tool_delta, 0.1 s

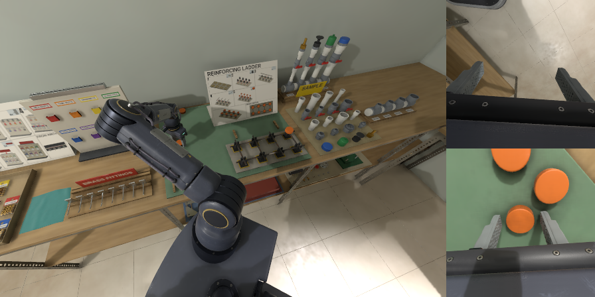R -238 718 554, 0 100 0, -87 0 49, 58. L -462 481 -263, 0 100 0, -41 0 -91, 110. Base. Head -66 54. Camera 744, 0 81 58, 100 0 0

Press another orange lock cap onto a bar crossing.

R500500504500500500500 L500500500500500500500 B500500500
